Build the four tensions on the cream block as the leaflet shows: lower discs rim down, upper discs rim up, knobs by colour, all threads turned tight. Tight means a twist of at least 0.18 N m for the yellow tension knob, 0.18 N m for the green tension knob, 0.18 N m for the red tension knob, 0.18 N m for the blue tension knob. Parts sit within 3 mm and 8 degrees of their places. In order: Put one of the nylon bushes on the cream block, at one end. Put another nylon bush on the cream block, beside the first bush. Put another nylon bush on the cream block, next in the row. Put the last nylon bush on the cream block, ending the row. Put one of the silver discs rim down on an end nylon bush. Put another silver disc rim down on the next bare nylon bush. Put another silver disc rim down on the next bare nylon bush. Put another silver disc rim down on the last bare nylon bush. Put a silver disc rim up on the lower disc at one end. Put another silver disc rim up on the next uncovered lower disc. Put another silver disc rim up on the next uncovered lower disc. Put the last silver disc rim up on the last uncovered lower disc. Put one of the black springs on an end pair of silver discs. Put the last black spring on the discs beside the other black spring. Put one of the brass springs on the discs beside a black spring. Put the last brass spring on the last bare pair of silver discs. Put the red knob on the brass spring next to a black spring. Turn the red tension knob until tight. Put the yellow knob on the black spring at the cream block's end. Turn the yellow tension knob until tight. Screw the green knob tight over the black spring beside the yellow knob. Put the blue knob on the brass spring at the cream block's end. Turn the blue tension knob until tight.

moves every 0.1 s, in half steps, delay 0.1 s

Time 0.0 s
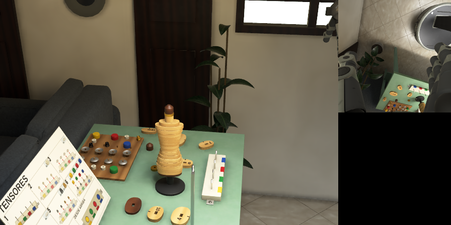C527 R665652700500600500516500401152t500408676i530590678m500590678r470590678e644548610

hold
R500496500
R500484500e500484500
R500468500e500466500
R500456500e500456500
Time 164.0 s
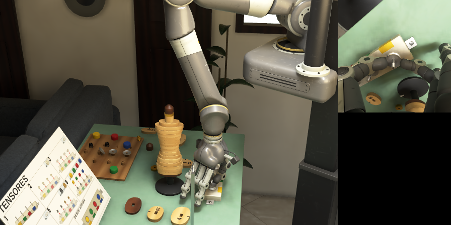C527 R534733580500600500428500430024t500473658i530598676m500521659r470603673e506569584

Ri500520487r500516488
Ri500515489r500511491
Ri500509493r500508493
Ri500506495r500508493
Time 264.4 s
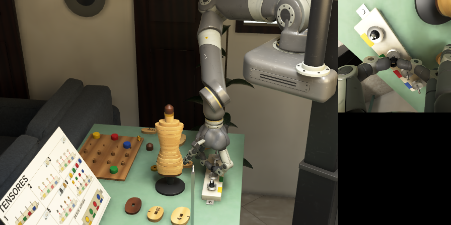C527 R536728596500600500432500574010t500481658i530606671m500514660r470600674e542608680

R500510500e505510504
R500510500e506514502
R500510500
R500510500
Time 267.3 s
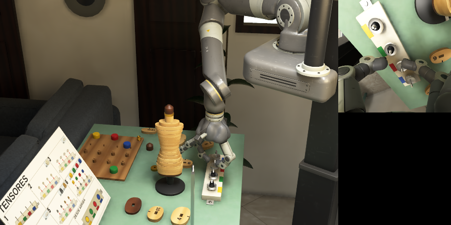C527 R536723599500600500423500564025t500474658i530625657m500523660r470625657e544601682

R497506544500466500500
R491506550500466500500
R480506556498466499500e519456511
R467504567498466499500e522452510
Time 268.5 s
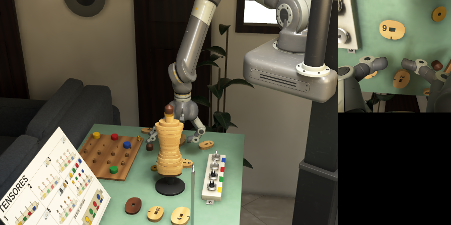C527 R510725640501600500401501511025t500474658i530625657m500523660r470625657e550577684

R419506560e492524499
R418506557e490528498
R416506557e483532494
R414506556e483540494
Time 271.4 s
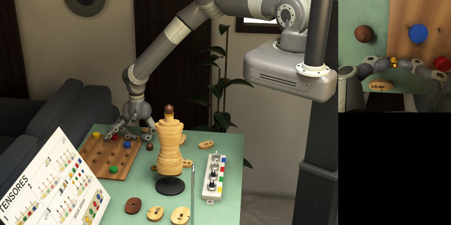C527 R467739669500600500401500512011t500480658i530625657m500515661r470625657e539603679

Rt500500499i500498501m500497498r500498501
Rt500502498i500493506m500495496r500493506
Ri500493506m500495497r500493506
Rt500503499i500492506m500495498r500492506
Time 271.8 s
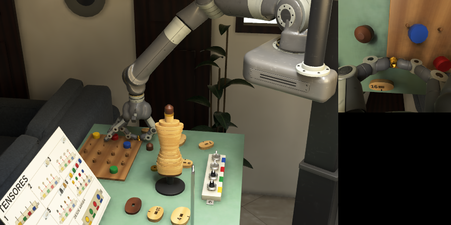C527 R467739669500600500401500512010t500480658i530621660m500514660r470621660e539603679

Ri500492506r500492506
Ri500492506r500492506
Ri500492505r500492505
Ri500492505r500492505
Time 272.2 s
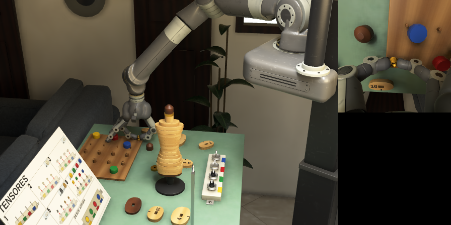C527 R467739669499600500401499512010t500480658i530615665m500514660r470615665e540602679

R502498501i500492505r500492505
R504492499i500492505r500492505
R503482499i500492505r500492505
R501472498i500492505r500492505
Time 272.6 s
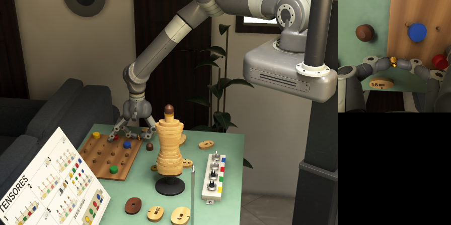C527 R468737669499600500401499512010t500480658i530607670m500514660r470607670e540601679

R506462496
R519456490
R539462476
R561474460
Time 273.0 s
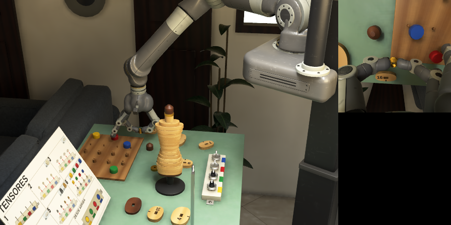C527 R470729667499600501401499512010t500480658i530601673m500514660r470601674e542594681

R575486451
R583492447498502499500
R585496446
R584498445501502498500e510470502
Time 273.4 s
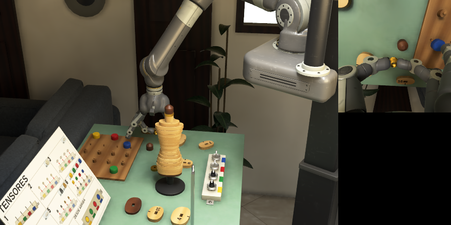C527 R487726656499600500401499513010t500480658i530601674m500514660r470600674e546582683

R582498444501502498500e508478501
R582498444499504497500e511482504
R580496442498504499500e509488503
R579496439498504499500e508494503
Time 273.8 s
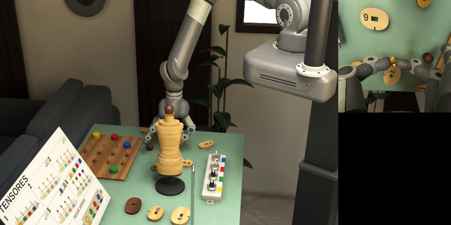C527 R506725644499600501401499515009t500481658i530601674m500513660r470600674e548577683

R576496436499506497500e505502504
R575494433501508498500e506516506
R572492430501508498500e504522508
R568492429498510499500e499532502
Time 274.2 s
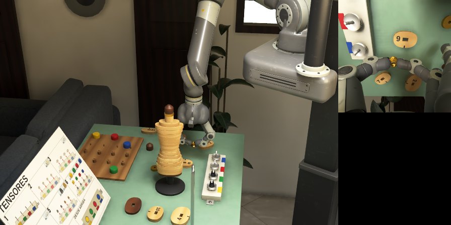C527 R523724629499600501402499520009t500481658i530601674m500513660r470600674e550577685

R562496429500510500500e491536501
R556498433501510498500e486544497
R543504445501510498500
R528514463
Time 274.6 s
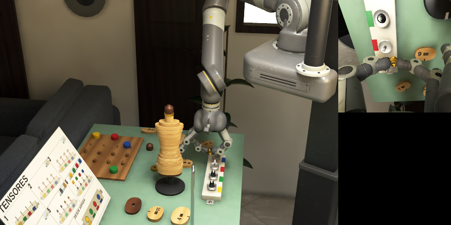C527 R536723614500600500404500528009t500481658i530601674m500513660r470600674e549585685

R516514480498502499500
hold
hold
R500500500
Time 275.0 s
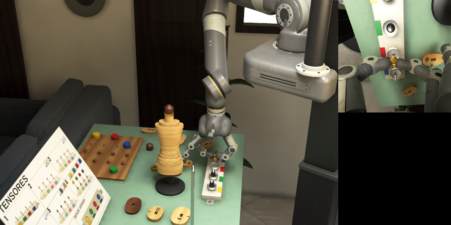C527 R538725610500600500404500530009t500481658i530601674m500513660r470600674e547591685

Rt500504499i500499500m500495498
hold
R502502501
R501504503
R501508503
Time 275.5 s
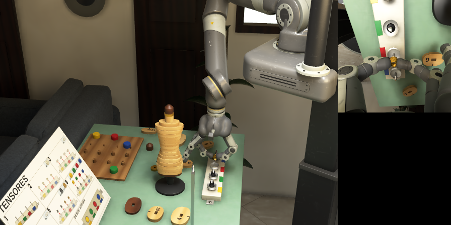C527 R539725610500600500404500530009t500481658i530600674m500513660r470600674e547591685

R502510501
R500510500
R500510500
R500510500
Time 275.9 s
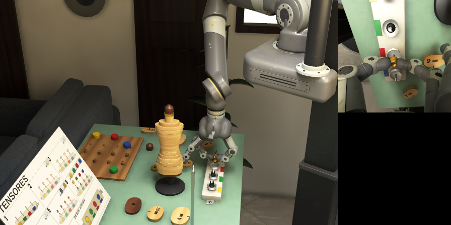C527 R539727611500600500404500530009t500481658i530600674m500513660r470600674e547593685

R500510500e501516503
R500510500
R500508500
R500508500
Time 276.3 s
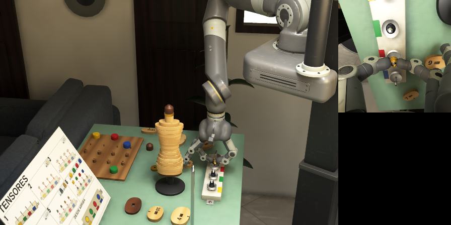C527 R539730611500600500404500530009t500481658i530600674m500513660r470600674e548596685

R500510500
R500510500
R500508500
hold
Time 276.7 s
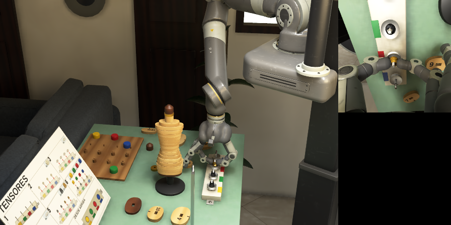C527 R539732611500600500404500530009t500481658i530600674m500513660r470600674e547597684

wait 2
Rt500501499m500497499
Rt500500499m500499500
Rt500498500m500502500
Rt500497500m500503500
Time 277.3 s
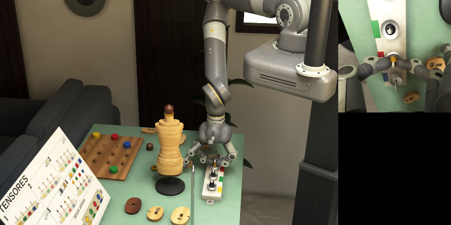C527 R539732611500600500404500530009t500481658i530600674m500514661r470600674e547598684

Rt500496500m500504500
Rt500493500i500507496m500509500r500507496
Rt500496500i500514492m500507500r500515490
Ri500519488r500516490
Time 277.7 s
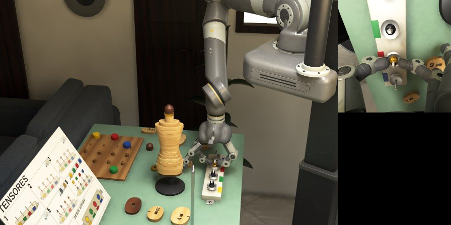C527 R539732611500600500404500530017t500477658i530601673m500518661r470601674e547598684

Ri500517488r500516489
Ri500512491r500511491
Rm500500499r500507494
Ri500504497
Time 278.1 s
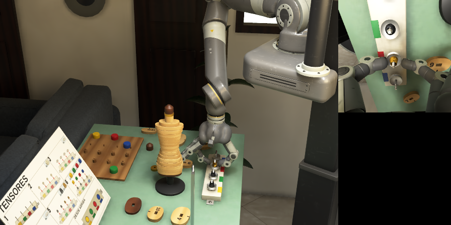C527 R539732611500600500404500530025t500474658i530621660m500523661r470621660e547598684

Rr500505496
hold
R500492500
R500476500e499482502
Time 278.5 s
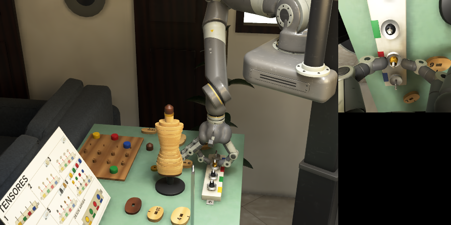C527 R539732611500600500404500530025t500474658i530624658m500523660r470624658e547598684

R495464507
R486458521500498500500e511444506
R471466540500496500500e515438505
R454482562500496500500e518440504
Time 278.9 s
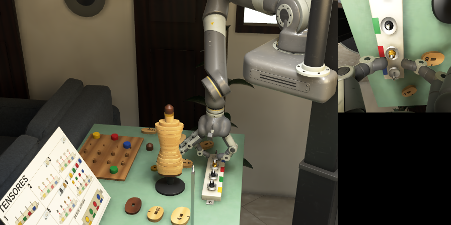C527 R537725613500600500404500529025t500474658i530624658m500523660r470625657e549590685

R440494572500496500500e513446500
R433502574500496500500e504458495
R426506569e495472492
R421506561e487484489
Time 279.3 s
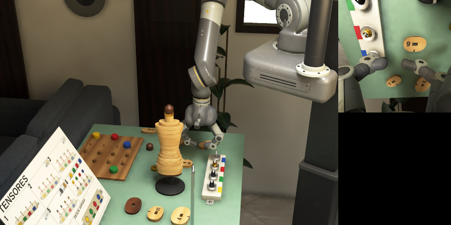C527 R525723627500600500403499526025t500474658i530624658m500523660r470625657e551578685

R414506550500504500500e479494486
R409504540500506500500e474502484
R405502527500508500500e470510483
R400502517500510500500e463520478
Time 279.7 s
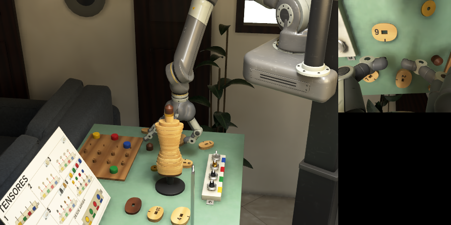C527 R506724639500600500404500528025t500474658i530624658m500523660r470625657e547576682

R399500510502512501500e460520475
R399498504501512503500e462524476
R401496498501512503500e461528473
R401496492499512502500
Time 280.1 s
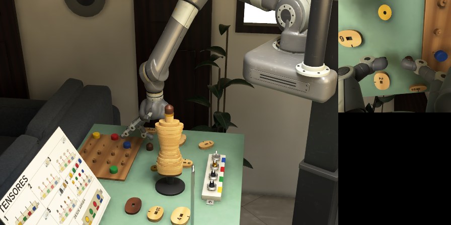C527 R484724641500600500407500536025t500474658i530624658m500523660r470625657e538581677

R402496484499510502500
R403494476502508501500
R405492470502506501500
R407490464501506503500
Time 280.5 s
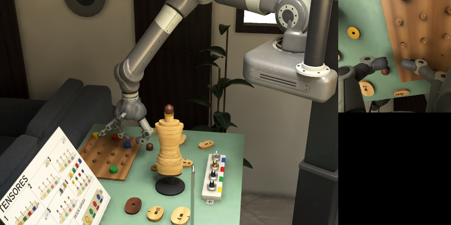C527 R462723638501600500410501544025t500474658i530624658m500523660r470625657e528588669

R409490459
R411488453
R415488448
R415488446501498503500
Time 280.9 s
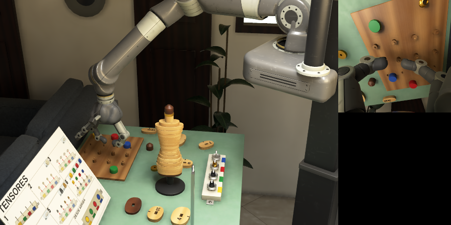C527 R442721629501600500411501546025t500474658i530624658m500523660r470625657e517595656

R421490448
R427494448501496503500
R443502456
R462510469
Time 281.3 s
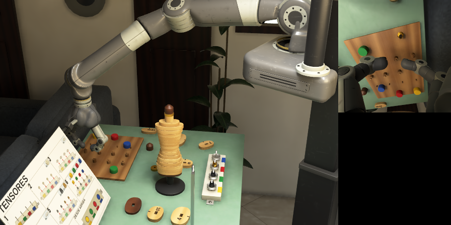C527 R424719617501600500410500544025t500474658i530624658m500523660r470625657e509604638

R478510486
R491504495
hold
R499500502500498500500
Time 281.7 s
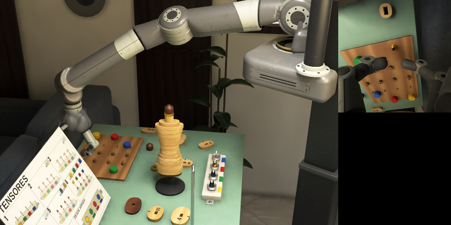C527 R418721613500600500410500544025t500474658i530624658m500523660r470625657e506610629

hold
hold
hold
R502504501
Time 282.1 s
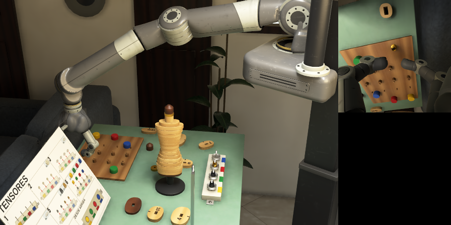C527 R418721613500600500410500543025t500474658i530624658m500523660r470625657e506610628

R500518500e501514504
R500534500e501532504
R500540500e501542504
R500536500e501538503
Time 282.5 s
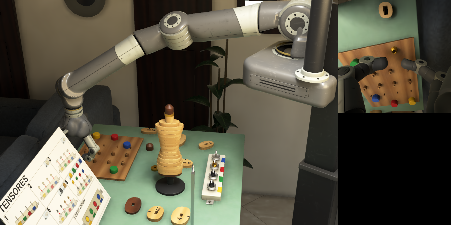C527 R418726613500600500410500543025t500474658i530624658m500523660r470625657e506614629

R500526500e501528498
R500510500
hold
hold
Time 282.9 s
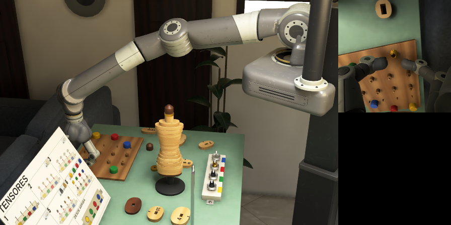C527 R418731613500600500410500543025t500474658i530624658m500523660r470625657e506620629

hold
hold
R501516498
R501532498
R499538497499500502500
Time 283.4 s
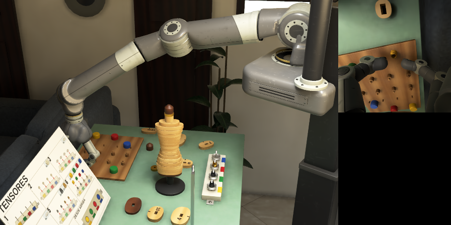C527 R418732613500600500410500543025t500474658i530624658m500523660r470625657e506621628

R498532499
R500518500
R503506499500500500500
R500500500
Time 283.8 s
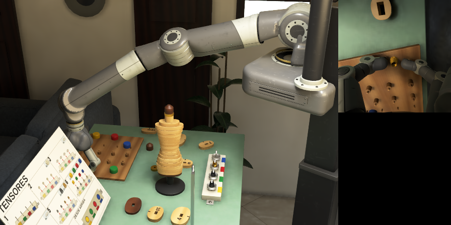C527 R418739612500600500410500543025t500474658i530624658m500523660r470625657e507627624

hold
hold
Rt500505500m500496500
Rm500495500
Rt500505500
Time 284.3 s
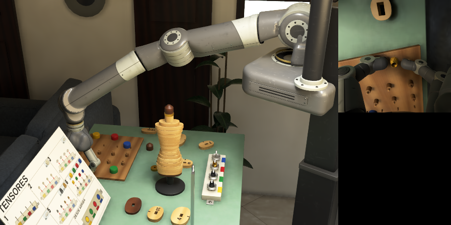C527 R418739612500600500410500543022t500476658i530624658m500521660r470625657e507627624

Rt500504500m500495500
Rt500503500m500495500
Rt500503500
Rt500504499m500495500
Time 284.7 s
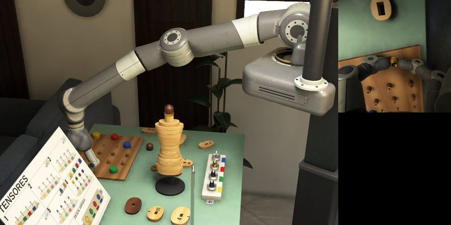C527 R418739612500600500410500543012t500480658i530624658m500516660r470625657e507627624

Rt500500499m500499499r500499501
Rt500501498i500498502m500496498r500496503
Rt500501498i500493505m500496497r500493506
Rt500503499i500491507m500495498r500493506
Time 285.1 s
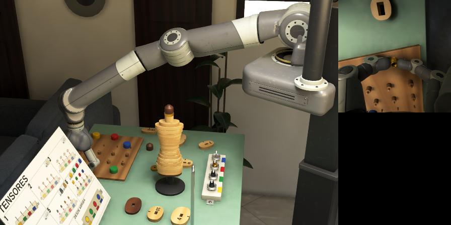C527 R418739612500600500410500543010t500481658i530623658m500515660r470623659e507627624

Rt500503499i500492506r500492506
Ri500492506r500492506
Ri500492505r500492506
Ri500492505r500492505
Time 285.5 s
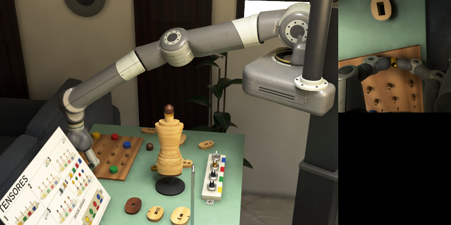C527 R418739612500600500410500543009t500481658i530613667m500514660r470613666e507627624

R500498500i500492505r500493505
R500488500i500492505r500495503e500490500
R500474500r500495503e500474500
R500460500i500496502r500498501e499460502
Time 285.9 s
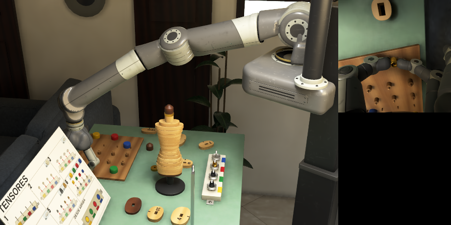C527 R418737612500600500410500543009t500481658i530603672m500514660r470606671e507626624

R502458501m500495498r500498501e499458502
R501466503e501466496
R500484500
Rr500498501
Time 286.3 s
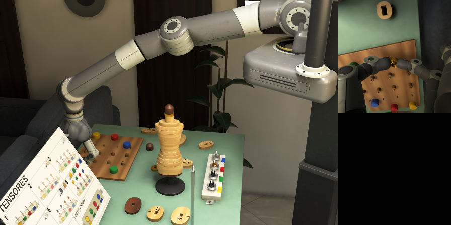C527 R418729613500600500410500543009t500481658i530600674m500514660r470603672e507617624

hold
hold
hold
R514498507500502500500
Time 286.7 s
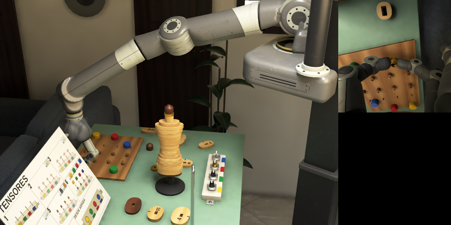C527 R418729612500600500410500543009t500481658i530600674m500514660r470602673e507617624

R531496515498504499500r500498501
R548494526498506499500
R564492529500508500500
R577492534500508500500
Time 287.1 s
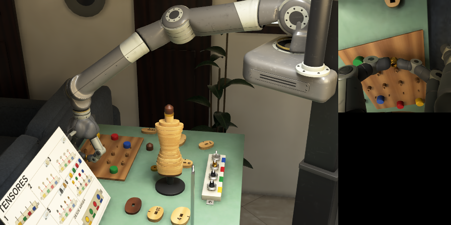C527 R426728616500600500412500547009t500481658i530600674m500514660r470601674e509611635

R586492537499508497500
R594492540499508497500
R596492539499508497500
R596492535499508497500
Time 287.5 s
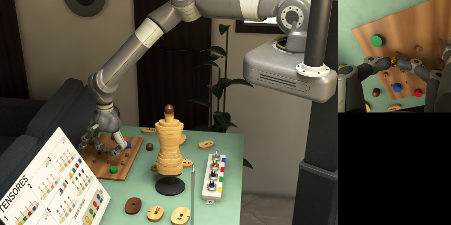C527 R446727625499600500415499552009t500481658i530600674m500514660r470600674e516598653

R597492531499506497500e538444548
R598494529499504497500e536448541
R599494527e539456540
R600494523501502498500e538460535
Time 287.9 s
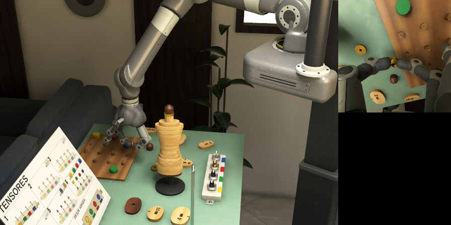C527 R467725631499600500417500556009t500481658i530600674m500514660r470600674e525585665

R600494519e538458531
R600494512
R602494511
R602494505
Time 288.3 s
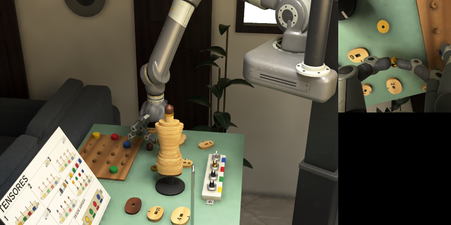C527 R490724635499600500417499556009t500481658i530600674m500514660r470600674e533575672

R603494499499498497500e538476524
R601494492499496497500e539486527
R599494485500494500500e534490523
R599496478500494500500e535500526
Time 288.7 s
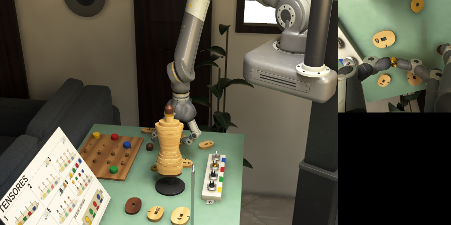C527 R512722634499600500416500554009t500481658i530600674m500514660r470600674e542570677

R601498475499492497500e539512529
R593500472499492497500e535520527
R585502471501494498500e531528526
R563508478501496498500
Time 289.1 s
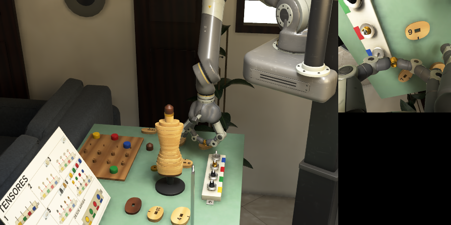C527 R534722629500600499413500550009t500481658i530600674m500514660r470600674e550572684

R541516485500496500500
R522514493
hold
R500500500501500498500
